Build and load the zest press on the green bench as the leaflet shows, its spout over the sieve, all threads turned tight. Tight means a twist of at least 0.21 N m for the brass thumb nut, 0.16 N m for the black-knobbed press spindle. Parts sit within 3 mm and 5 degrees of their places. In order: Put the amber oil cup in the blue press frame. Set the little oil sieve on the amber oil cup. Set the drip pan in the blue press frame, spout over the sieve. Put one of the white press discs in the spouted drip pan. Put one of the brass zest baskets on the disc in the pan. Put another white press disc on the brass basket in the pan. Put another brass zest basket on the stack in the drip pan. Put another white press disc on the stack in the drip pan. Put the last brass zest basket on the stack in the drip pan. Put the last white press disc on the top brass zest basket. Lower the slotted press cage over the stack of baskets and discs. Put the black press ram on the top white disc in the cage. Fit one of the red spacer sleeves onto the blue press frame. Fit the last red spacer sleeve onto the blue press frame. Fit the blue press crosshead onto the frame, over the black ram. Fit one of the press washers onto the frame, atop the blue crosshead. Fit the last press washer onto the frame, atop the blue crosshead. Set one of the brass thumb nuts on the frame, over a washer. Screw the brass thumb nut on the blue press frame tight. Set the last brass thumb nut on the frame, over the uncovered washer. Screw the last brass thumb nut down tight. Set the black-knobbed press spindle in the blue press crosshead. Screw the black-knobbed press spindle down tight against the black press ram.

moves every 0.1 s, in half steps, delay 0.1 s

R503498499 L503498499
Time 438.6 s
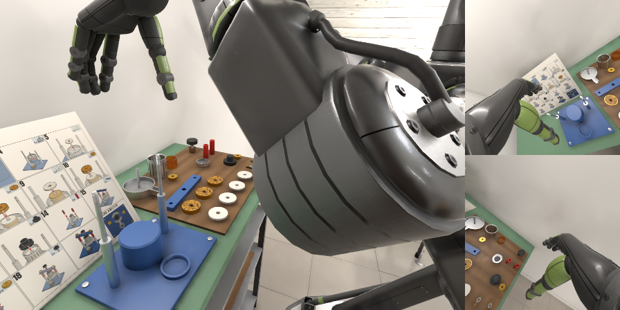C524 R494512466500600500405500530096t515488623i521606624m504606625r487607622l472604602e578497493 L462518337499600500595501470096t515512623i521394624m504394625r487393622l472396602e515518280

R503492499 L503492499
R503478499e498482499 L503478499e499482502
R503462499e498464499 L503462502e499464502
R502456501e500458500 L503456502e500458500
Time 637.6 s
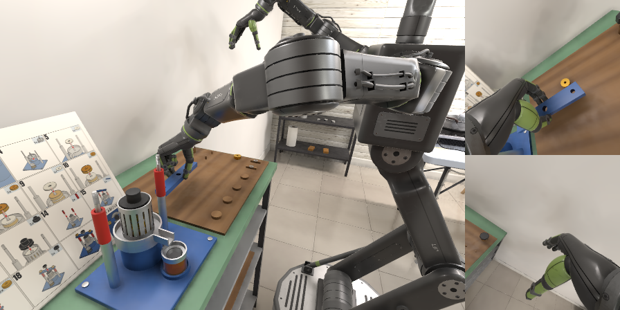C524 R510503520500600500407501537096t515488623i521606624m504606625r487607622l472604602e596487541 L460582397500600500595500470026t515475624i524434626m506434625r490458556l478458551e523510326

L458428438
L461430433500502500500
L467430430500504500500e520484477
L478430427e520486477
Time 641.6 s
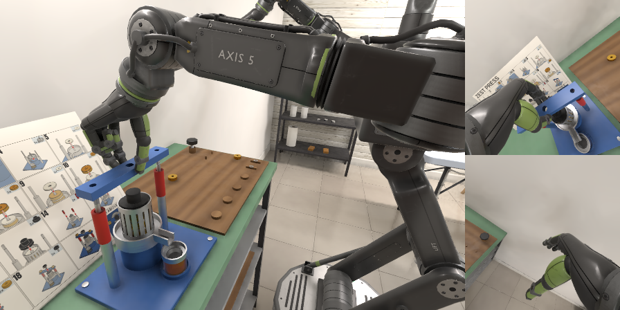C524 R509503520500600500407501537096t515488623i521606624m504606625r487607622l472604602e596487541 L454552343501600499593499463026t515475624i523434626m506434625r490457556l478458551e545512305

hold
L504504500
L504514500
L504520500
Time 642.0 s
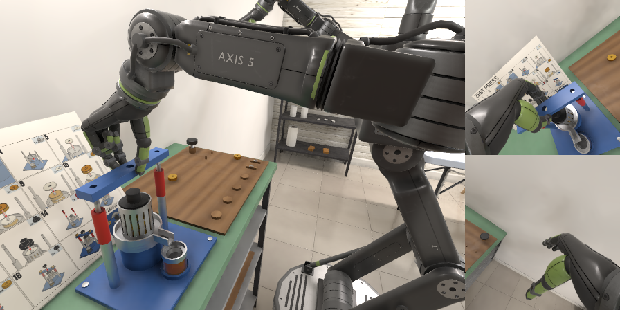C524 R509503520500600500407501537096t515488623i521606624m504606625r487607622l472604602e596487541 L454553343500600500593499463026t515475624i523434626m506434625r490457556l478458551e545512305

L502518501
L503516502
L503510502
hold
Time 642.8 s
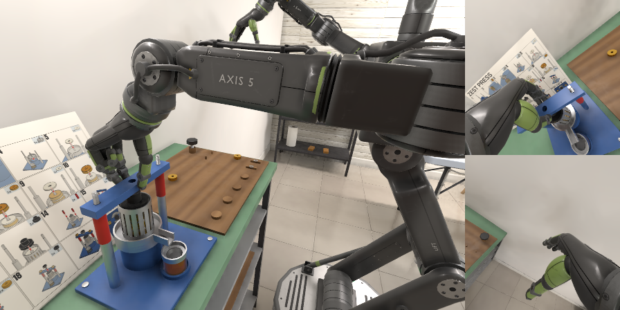C524 R510503520500600500407500537096t515488623i521606624m504606625r487607622l472604602e596487541 L454559343500600500593499463026t515475624i523434626m506434625r490457556l478458551e546513304

Lt500503500i499497500m500497500
Lt500504500i499495500m500495500
Lt500508500i500491500m500490500r500502503l500502504
Lt500505500i501494500m500494500r500503504l500501503
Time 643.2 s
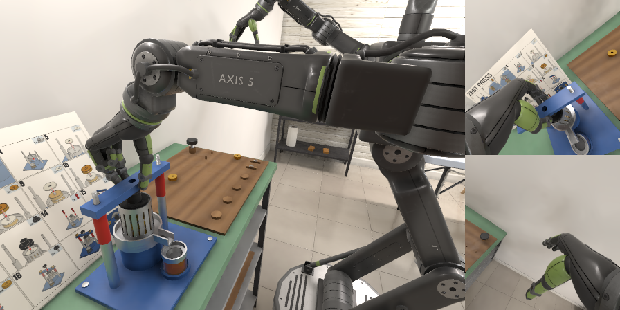C524 R510503520500600500407501537096t515488623i521606624m504606625r487607622l472604602e596487541 L454559343500600500593499463033t515478624i523430626m506430625r490457556l478458551e546513304

Lt500502500r500501505l501502506
L502496501r500501503l501500503
L502482501l500500503
L503468502t500499500r500500502l500500502
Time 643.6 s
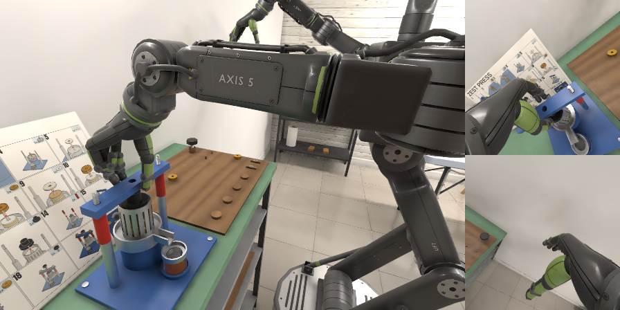C524 R510503520500600500407501537096t515488623i521606624m504606625r487607622l472604602e596487541 L454559343501600499593499463043t515483624i524425626m506424625r490459562l479460556e545513305

L503458502r500500502
L503456502r500500502
L504464500r500500502l500500501
L504476500r500500502
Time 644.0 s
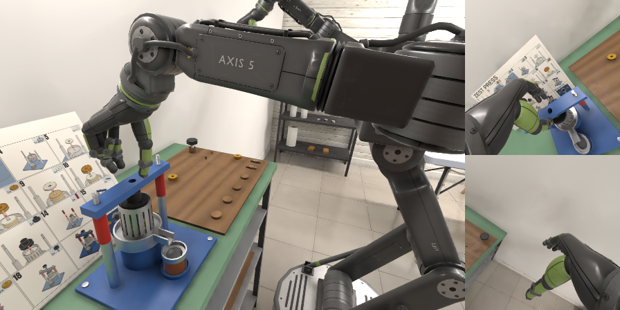C524 R510503520500600500407501537096t515488623i521606624m504606625r487607622l472604602e596487541 L454551343500600500593499463042t515482624i524425626m506424625r490460564l478460558e545512305

L502488501r500500502
hold
Ll501501501
hold
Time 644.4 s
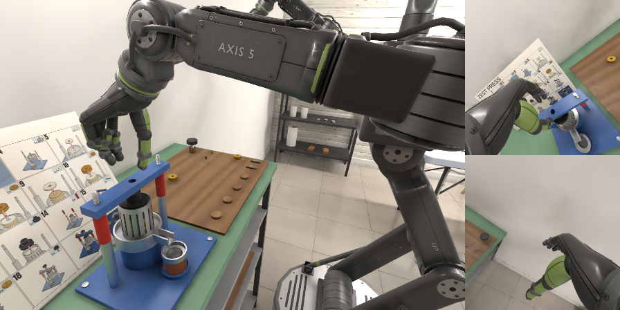C524 R509503520500600500407501537096t515488623i521606624m504606625r487607622l472604602e596487541 L454549343501600500593499463042t515482624i524425626m506424625r490460566l478460559e545511305

hold
Lt500503501i499496501m500505498
Lt500512501i497486501m499520487
Lt500522500i495479500m499527471
Lt500525498i494476497m500525456
Lt500519498i494483497m501513468
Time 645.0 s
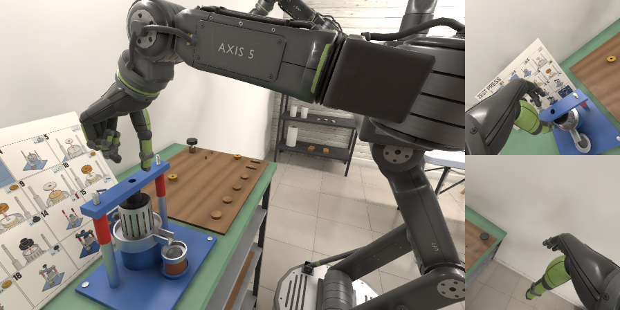C524 R510503520500600500407501537096t515488623i521606624m504606625r487607622l472604602e596487541 L454549343501600499593499463051t515493626i521411627m505444611r490460566l479461560e545511305

Lm501504481
Lm500500492
hold
hold
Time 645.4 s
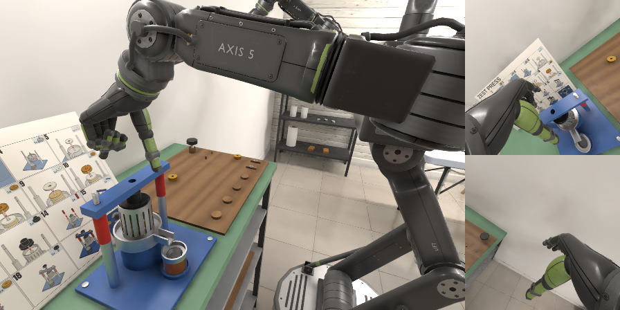C524 R510503520500600500407501537096t515488623i521606624m504606625r487607622l472604602e596487541 L454549343501600499593499463071t515512623i515396624m506457576r490460566l479461560e545512305

hold
L512504523t500495501i500505501
L520514549t500489501i500512501
L529524573t500485501i500512501e498496503
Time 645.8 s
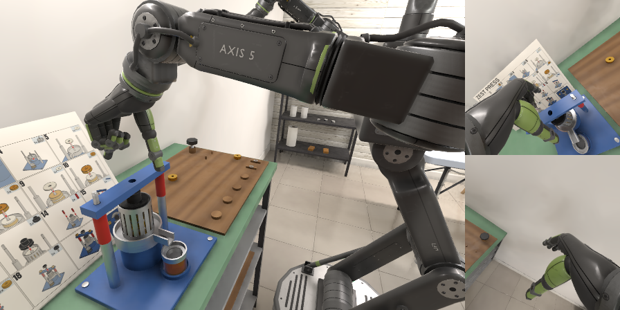C524 R510503520500600500407501537096t515488623i521606624m504606625r487607622l472604602e596487541 L455551347501600499593499463062t515507624i515403626m506456574r490460566l479461560e545512305

L533530589t500487496i500508498e491492507
L536530596t500489490i500508489e484492511
L538532597t501488483i501511483e476494516
L536534596t501490486i501510485e471488522
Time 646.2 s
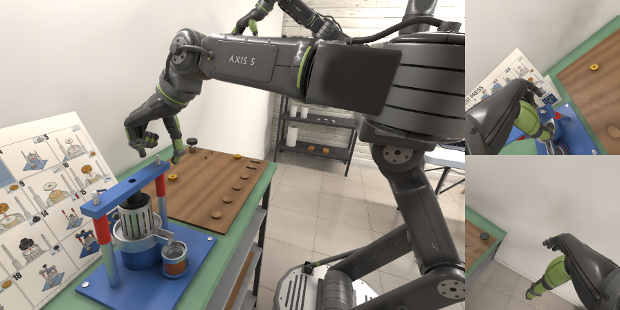C524 R510503520500600500407501537096t515488623i521606624m504606625r487607622l472604602e596487541 L462557365500600499593499463040t515491618i515416620m506456574r490460566l479461560e543511306

L536534596t501487492i501510492
L540532593t501489497i501510498
L545532594t500497499i500502499
L548532591t500498499i500502499m501500498r500500498l500499498
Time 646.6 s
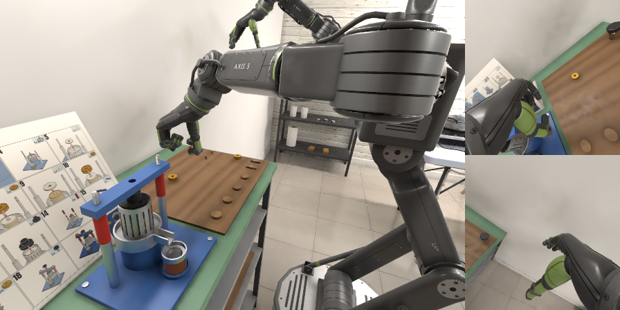C524 R509503520500600500407501537096t515488623i521606624m504606625r487607622l472604602e596487541 L469565385500600499593499463019t517477607i517429608m506456574r490460566l479461560e536508312

L552532589t500501500i500503500m501500500r499500500l500499500
L557532585t500499500m500500501r500500501l500500501e455492552
L560532584t500498500i500501500r500500501l500501501
L562530581i500502499m500500499r500500499l500500499
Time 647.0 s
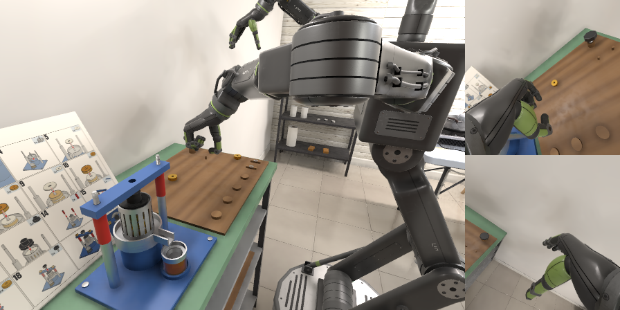C524 R510503520500600500407501537096t515488623i521606624m504606625r487607622l472604602e596487541 L481572405500600499593499463018t517477606i517431608m506457574r490460566l479461560e526507322

L565532578t500497500i500501500m500500501r500500499l501500500
L569532576t500500499i500503500m500500499l501500500e456508579
L572530575502500501500t501499500i500500501m500500501r500500501e458508582
L572530575i500502499m500500499r500499500
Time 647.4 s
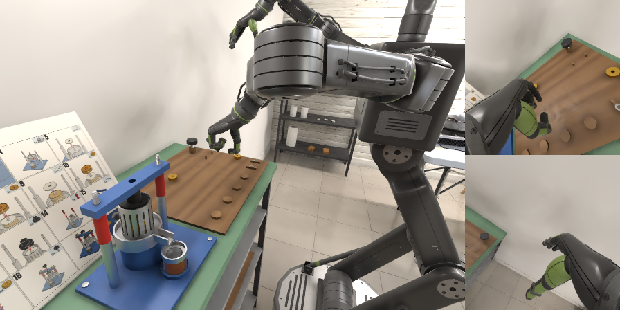C524 R510503520500600500407500537096t515488623i521606624m504606625r487607622l472604602e596487541 L494580422500600499593500463015t517474606i517433608m506457574r490460565l479461559e517508336

L570532574i500499500m500500501r500500501
L568532573
L568534570e480528604
L557540557
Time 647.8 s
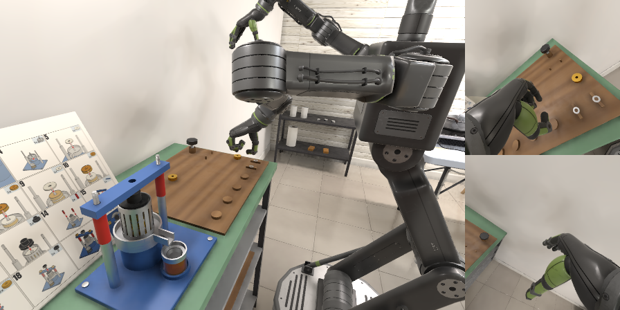C524 R510503520500600500407501537096t515488623i521606624m504606625r487607622l472604602e596487541 L511588440500600500593500463014t517474606i517432608m506457574r490460566l479461560e508515363

L541546541
L525544521
L509532505
L504516498
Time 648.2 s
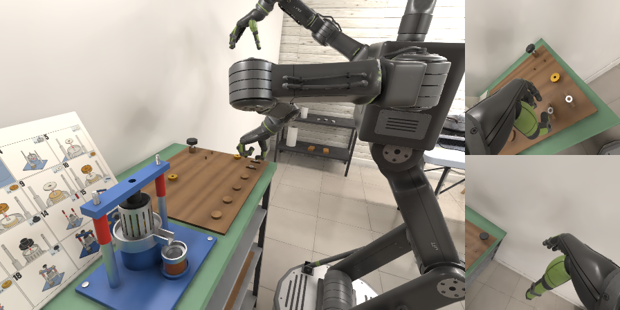C524 R510503521500600500407501537096t515488623i521606624m504606625r487607622l472604602e596487541 L517597446500600500593500463014t517474606i517432608m506457575r490460566l479461560e508521372

hold
hold
L501498498
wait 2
L500498496
L499500495
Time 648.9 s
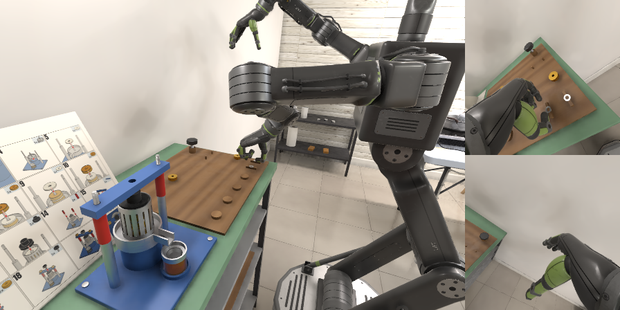C524 R510503521500600500407500537096t515488623i521606624m504606625r487607622l472604602e596487541 L517598446500600500593500463014t517474606i517432608m506457575r490460566l479461560e508523372

L499500495
hold
hold
hold
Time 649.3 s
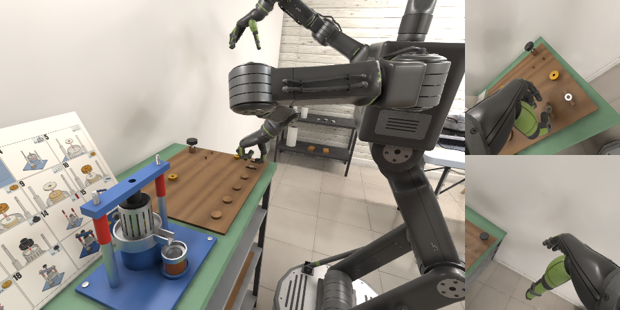C524 R510503520500600500407501537096t515488623i521606624m504606625r487607622l472604602e596487541 L516598446500600500593500463014t517474606i517432608m506457575r490460566l479461560e508523372

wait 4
L503506499
L503514499
L503518499499498502500e499508509
L503518499e500506512
L503516499
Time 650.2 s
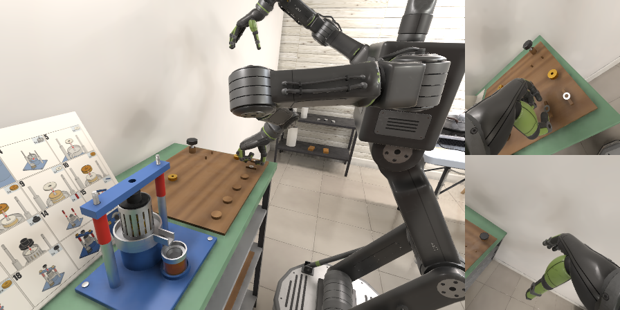C524 R510503520500600500407501537096t515488623i521606624m504606625r487607622l472604602e596487541 L517601446500600500593500463014t517474606i517432608m506457575r490460566l479461560e508525373

L503512499
L501508498
hold
hold
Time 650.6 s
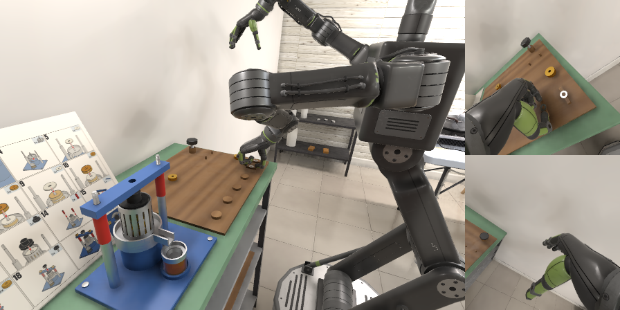C524 R510503520500600500407500537096t515488623i521606624m504606625r487607622l472604602e596487541 L517604446499600500593501464014t517474606i517433607m506457575r490460566l479461560e508526374

Lt500495500i500504501
hold
Li500505500
Lt500498500i501505500
Li501505500
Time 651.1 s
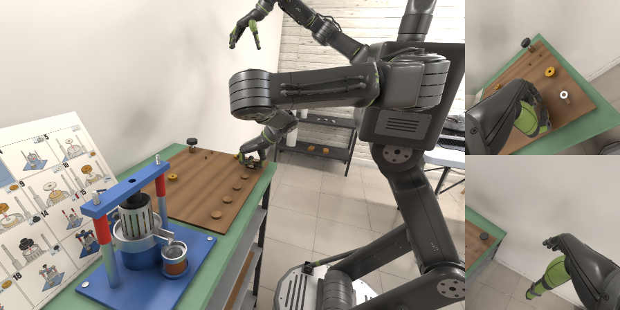C524 R510503521500600500407501537096t515488623i521606624m504606625r487607622l472604602e596487541 L517604446499600500593501464008t518469606i518436608m506457575r490460566l479461560e508526374

Lt500499500
Lt500498500i500504501
Lt500497500i500504501
Lt500500499i499500500
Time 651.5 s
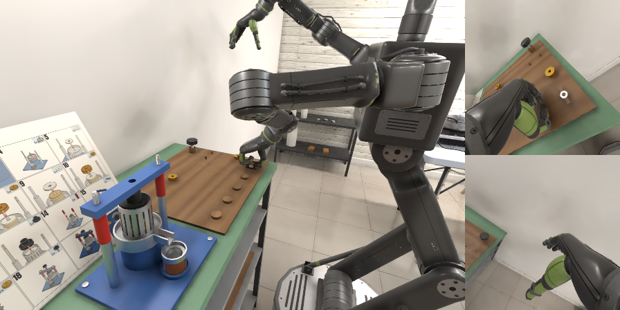C524 R510503521500600500407501537096t515488623i521606624m504606625r487607622l472604602e596487541 L517604446499600500593501464003t517468607i518441608m506457575r490460566l479461560e508526374

Lt500498498i500502498m500500499r500500499l500500499
Lt501497498i501503498m500500497r500500497l500500497
hold
Lm500500497r500500497l501500497
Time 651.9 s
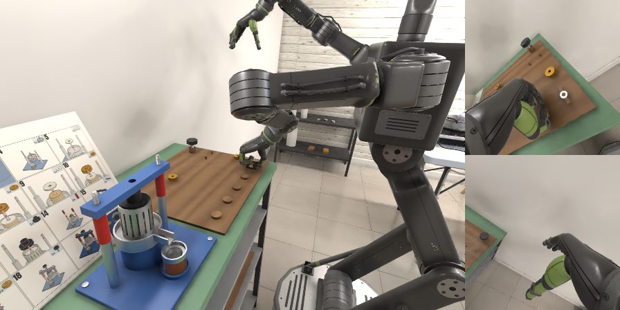C524 R510503521500600500407501537096t515488623i521606624m504606625r487607622l472604602e596487541 L517604446499600500593501464003t518467606i518441607m506457573r490460564l479461558e508526374

Lt500497498m500500497r500500497l501500498
Lm500500497r500500497l500500498
L501496498m500500497r500500497l500500498
L501476498
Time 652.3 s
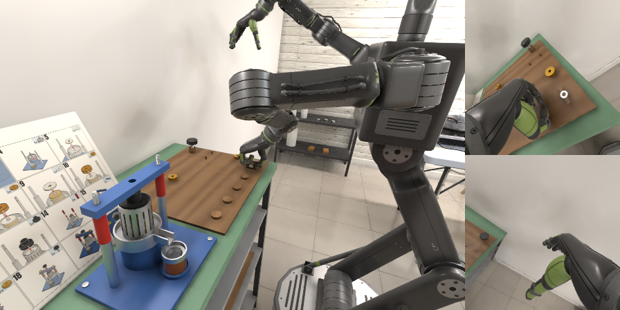C524 R510503520500600500407500537096t515488623i521606624m504606625r487607622l472604602e596487541 L517604446499600500593501464003t518467606i519441607m506456569r490460561l479461555e508526374

L499454497i500504498m500500497r500499498l500499498
L496436491
L490426482500498500500e497450470
L476426470t499499499m500499499r499499499l500499500e501444454
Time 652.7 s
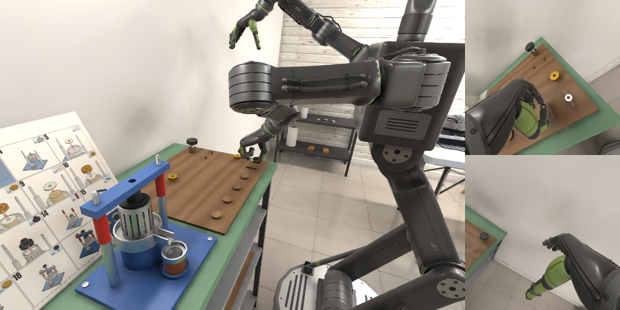C524 R510503521500600500407501537096t515488623i521606624m504606625r487607622l472604602e596487541 L516596445499600499593500464003t518467606i518441608m506456566r490460559l479460553e508522371

L464432455500496500500i500503499m500499501r499499500e505446436
L452444439501494498500r500499501l500500501
L443454427500494500500i501503498m500500502
L436460420500492500500t500499500r500500501l501501501
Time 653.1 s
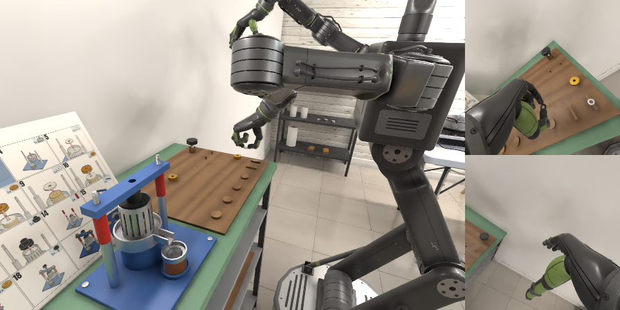C524 R510503521500600500407500537096t515488623i521606624m504606625r487607622l472604602e596487541 L509581436500600500594500466003t518467606i518441608m506456566r490459559l478459553e509511358

L435464417500492500500e535480405
L433464416500492500500e540484412
L435464417500492500500e542492420
L434462419500492500500e544492426
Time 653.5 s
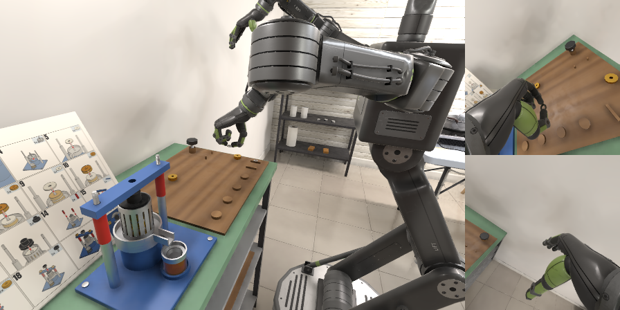C524 R510503520500600500407501537096t515488623i521606624m504606625r487607622l472604602e596487541 L493573417500600500596500473004t517467607i519441607m506456567r490459560l479460554e519506332

L435464417499492502500t500497498i500503499
L439464415499492502500
L441462414500492500500l500499500
L447464413500494500500i501504498m500500499r500500499
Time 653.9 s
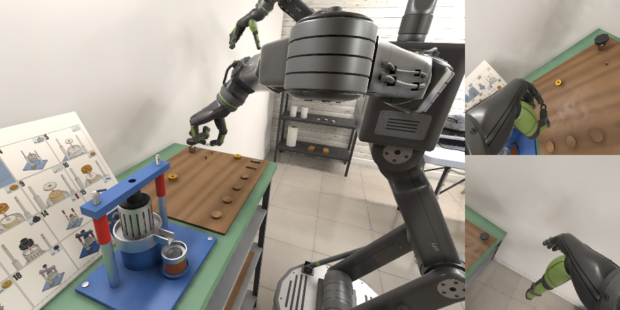C524 R510503520500600500407501537096t515488623i521606624m504606625r487607622l472604602e596487541 L478565398500600500598500478003t517467607i518441608m506456567r490459560l479460554e529507319

L449464409499494502500l500499499
L452462409499492502500
L455462406500492500500e532500473
L461462405500492500500
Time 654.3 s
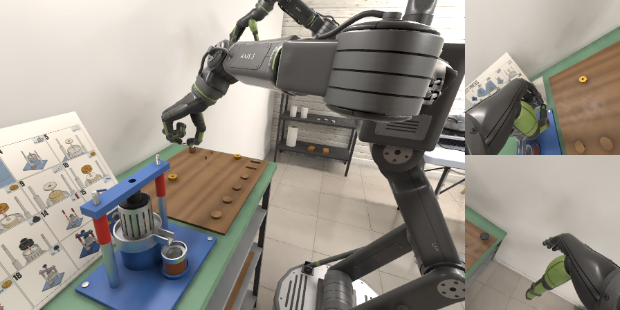C524 R510503520500600500407501537096t515488623i521606624m504606625r487607622l472604602e596487541 L467557378500600500599500483003t517467607i519441608m506456566r490459559l478459553e538508311

L464460404499492502500
L466462404499492502500
L467462402498492499500
L467462402498492499500
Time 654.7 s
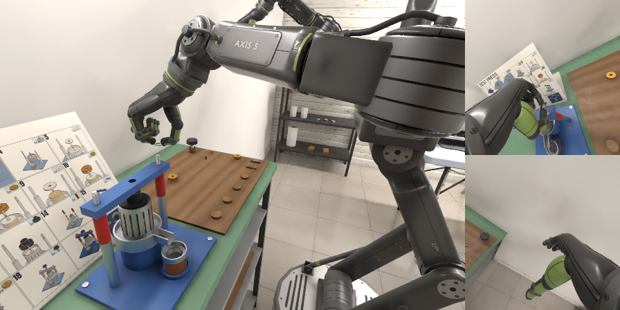C524 R510503520500600500407500537096t515488623i521606624m504606625r487607622l472604602e596487541 L460550360499600500599501488003t517467607i519441608m506456566r490459559l478459553e542510307

L468462405499492502500m500500499
L468462405499492502500t500497498r500499499
L468468405499494502500m500500499l500500499
L474498422500494500500m500500499
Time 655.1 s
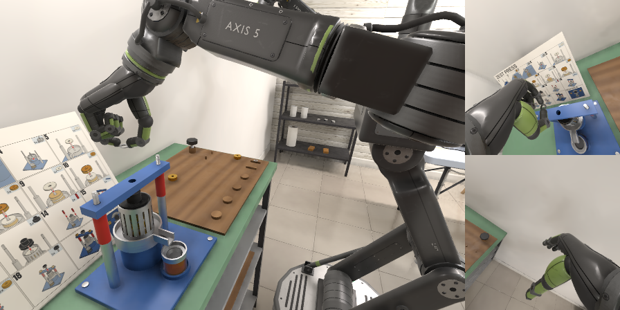C524 R510503520500600500407500537096t515488623i521606624m504606625r487607622l472604602e596487541 L452543338500600500600500494003t517467607i519441608m506456566r490458559l478459553e545510305

L481526442r500500499
L490536466499496502500
L499530490499498502500
L504516500
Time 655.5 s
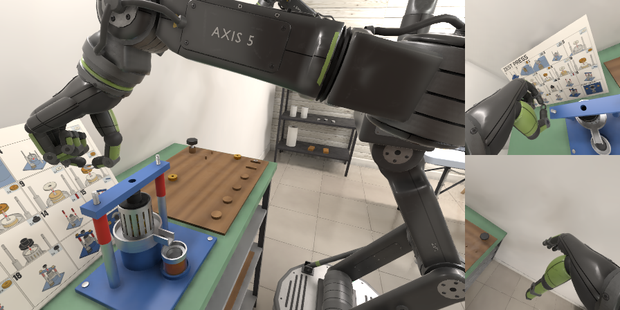C524 R509503520500600500407501537096t515488623i521606624m504606625r487607622l472604602e596487541 L447548324500600500600500498003t517467606i519441608m506456565r490458558l478459552e545512305

Lt500498499i500503499m500500501r500500501l501500501
Lm500500502r500500502
Ll501501502
Lm500500502
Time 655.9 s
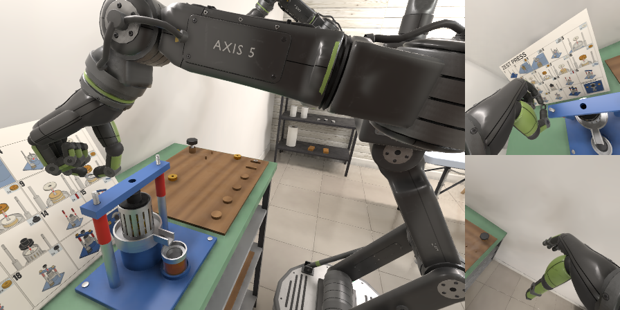C524 R510503520500600500407501537096t515488623i521606624m504606625r487607622l472604602e596487541 L447549324500600500600500498003t517467607i518441608m506456566r490458559l479459553e545512305

hold
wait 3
L504494505
hold
hold
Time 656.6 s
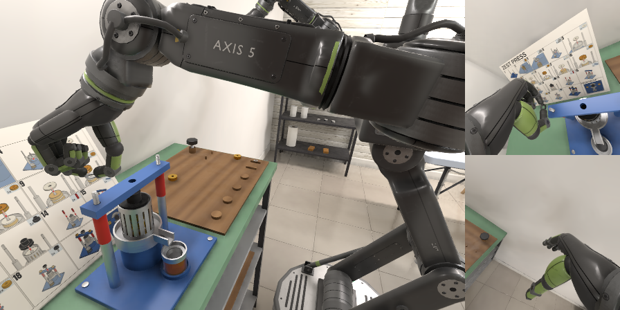C524 R510503520500600500407501537096t515488623i521606624m504606625r487607622l472604602e596487541 L447549324500600500600500498003t517467607i518441608m506456567r490458560l479460554e545512305

hold
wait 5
L505508503
L506520506
L506522506
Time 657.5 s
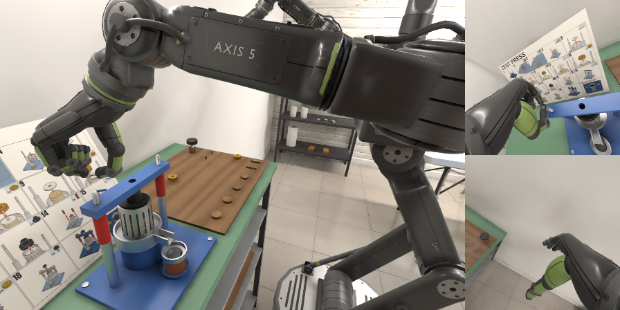C524 R510503520500600500407501537096t515488623i521606624m504606625r487607622l472604602e596487541 L448551325500600500600500498003t517467607i518441608m506456567r490458560l479460554e545512305

L505518503
L503510502
L502504501
L500502500
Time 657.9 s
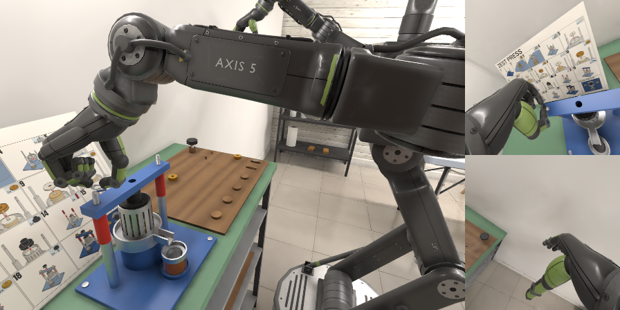C524 R510503520500600500407501537096t515488623i521606624m504606625r487607622l472604602e596487541 L448554325500600500600500498003t517467607i518441608m506456567r490458560l479460554e546513304

L501502498
L501500498
L501500498
L500502500
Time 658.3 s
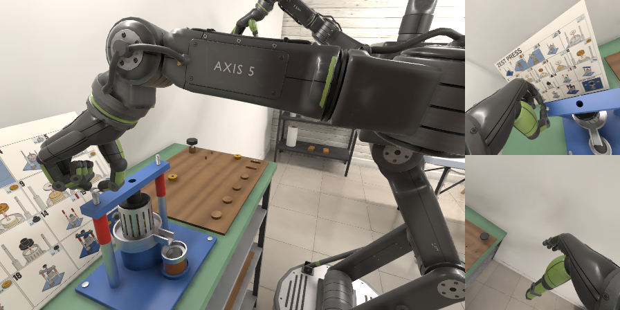C524 R510503520500600500407501537096t515488623i521606624m504606625r487607622l472604602e596487541 L447555325500600500600500498003t517467607i518441608m506456567r490458560l479460554e545513305

L500502500
L502500501
L503500502
L505500503
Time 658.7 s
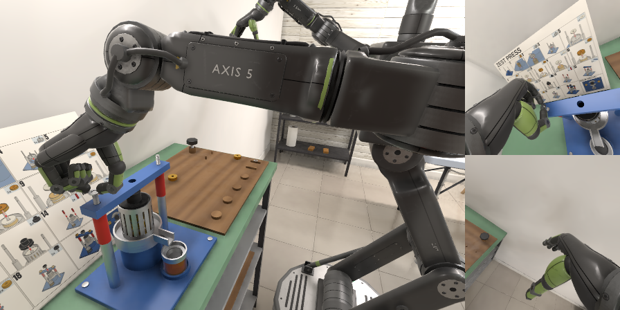C524 R510503520500600500407501537096t515488623i521606624m504606625r487607622l472604602e596487541 L447556325500600500600500498003t517467607i518441608m506456567r490458560l479460554e545513305

L504502500
hold
L503498502
hold
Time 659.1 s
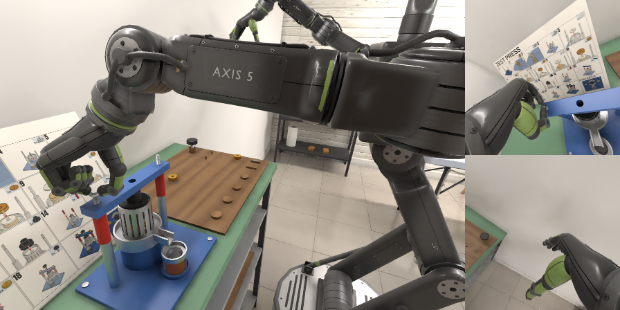C524 R510503520500600500407501537096t515488623i521606624m504606625r487607622l472604602e596487541 L447557324500600500600500498003t517467607i518441608m506456567r490458560l479460554e545513305

hold
L503504502
L503510502e498494503
L503512502
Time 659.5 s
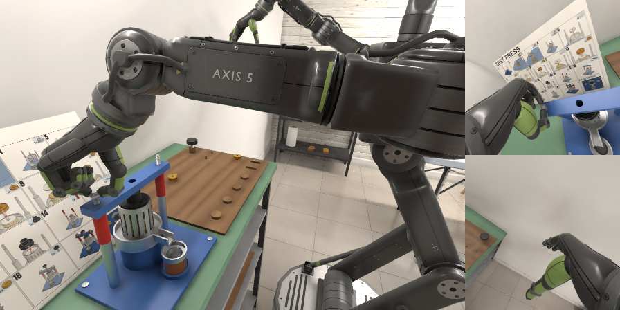C524 R510503520500600500407501537096t515488623i521606624m504606625r487607622l472604602e596487541 L447558325500600500600500498003t517467606i518441608m506456567r490458560l479460554e545513305

L503510502
hold
hold
hold
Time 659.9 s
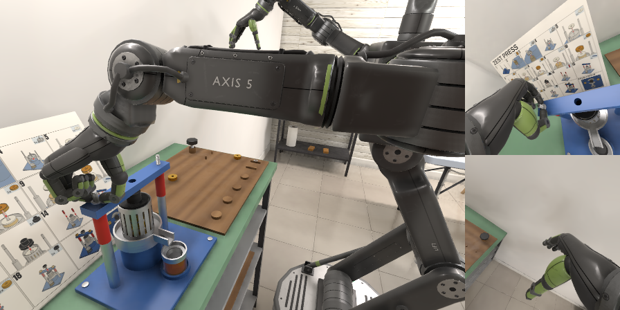C524 R509503520500600500407501537096t515488623i521606624m504606625r487607622l472604602e596487541 L447560325500600500600500498003t517467606i518441608m506456567r490458560l479460554e546513305

Lt500499500i500502499
Lt500501500i500501500
Lt500503501i500498500
Lt500505501i499495500
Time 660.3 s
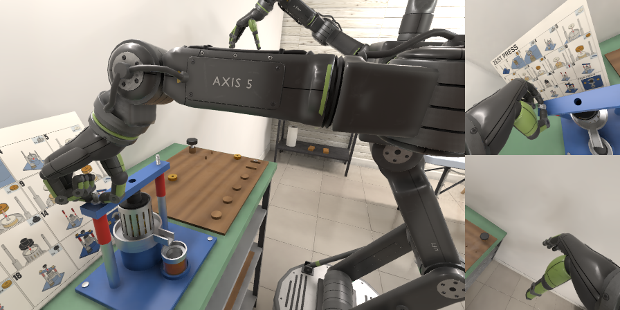C524 R510503520500600500407501537096t515488623i521606624m504606625r487607622l472604602e596487541 L447560325500600500600500498005t517468607i518441608m506456567r490458560l479460554e546513305

Lt500504500i499493500m500500502r500501502l500500501
Lm500501504r500502503l500500502
Lm500501505r500501505
Lm500500504l500500502
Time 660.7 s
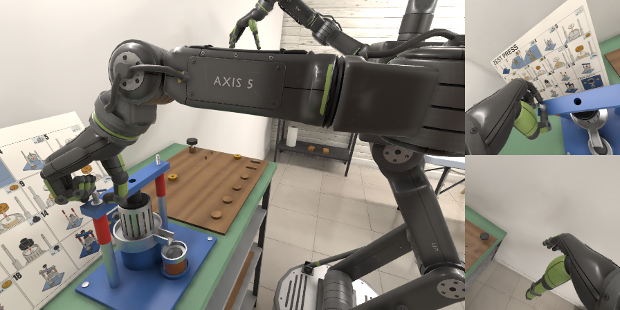C524 R510503520500600500407500537096t515488623i521606624m504606625r487607622l472604602e596487541 L447560325500600500600500498011t517472607i517434608m506457570r490460562l479460556e546513305

Lr500500502
Lr500500502l500500502
Lm500500501
hold
Ll500500501
L503482502t500502500i500499500
